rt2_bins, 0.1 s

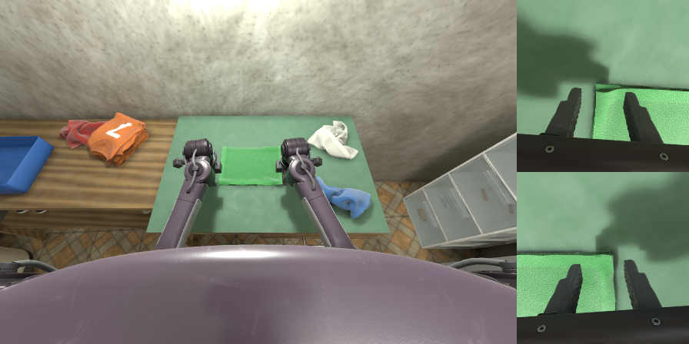R 479 -106 64, 10 1 -100, -100 -1 -10, 44. L 476 173 64, 10 0 -99, 99 1 10, 44. Base. Head 0 60. Camera 121 0 730, 50 0 -87, 0 -100 0

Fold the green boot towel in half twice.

0 128 126 132 128 128 128 153 128 130 132 128 128 128 152 128 128 128 128 128
